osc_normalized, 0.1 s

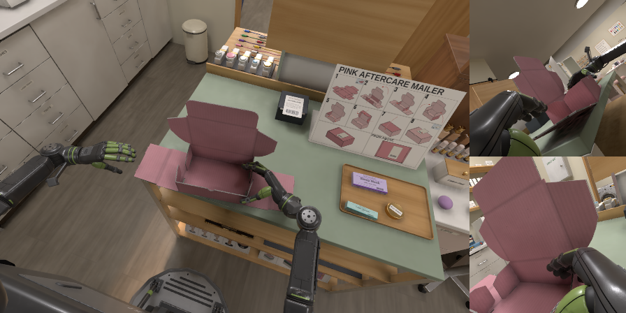R 485 -124 923, -13 91 -39, 94 24 25, 96, tips 15 -14 122, 21 100 125, 7 99 125, -5 99 120, -27 101 104. L 427 293 877, 27 -74 -62, -21 58 -78, 96, tips 15 11 123, 21 -106 124, 4 -106 126, -13 -106 122, -28 -104 102. Base. Camera 146 -167 1580, 54 13 -83, 32 -95 5

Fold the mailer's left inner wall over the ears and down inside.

[0.000, 0.000, 0.000, 0.000, 0.000, 0.000, -1.00, 0.000, 0.000, 0.000, 0.000, 0.000, 0.000, 0.000, 0.000, 0.000, 0.000, 0.000, 0.000, 0.000, 0.000, 0.000, 0.000, -0.010, -0.094, -0.061, -0.022, 0.023, -1.00, 0.000, 0.000, 0.000, 0.000, 0.000, 0.000, 0.000, 0.000, 0.000, 0.000, 0.000, 0.000, 0.000, 0.000, 0.000, 0.000, 0.000, 0.000]
